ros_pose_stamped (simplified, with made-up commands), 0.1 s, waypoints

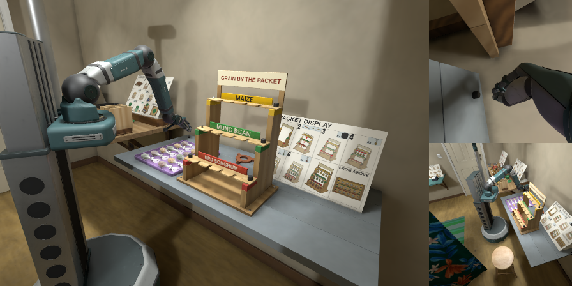R 601 419 62, 66 7 -75, 34 86 38, 0, tips 15 41 124, 24 50 125, 6 50 125. Base. Camera 171 -895 446, 41 85 -33, 91 -42 4
pose: {position: {x: 0.6012, y: 0.4187, z: 0.0621}, orientation: {x: 0.233, y: 0.906, z: 0.125, w: 0.329}}
gripper: {position: 0.0000}
thumb: {thumb_x: 0.0153, thumb_y: 0.0412, thumb_z: 0.1237}
index: {index_x: 0.0241, index_y: 0.0501, index_z: 0.1253}
middle: {middle_x: 0.0064, middle_y: 0.0496, middle_z: 0.1248}
base: {forward: 0.0000, left: 0.0000, turn_left: 0.000}

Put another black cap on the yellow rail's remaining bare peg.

pose: {position: {x: 0.5969, y: 0.4231, z: 0.0610}, orientation: {x: 0.269, y: 0.919, z: 0.115, w: 0.265}}
gripper: {position: 0.0003}
thumb: {thumb_x: 0.0153, thumb_y: 0.0347, thumb_z: 0.1242}
index: {index_x: 0.0241, index_y: 0.0571, index_z: 0.1259}
middle: {middle_x: 0.0064, middle_y: 0.0582, middle_z: 0.1253}
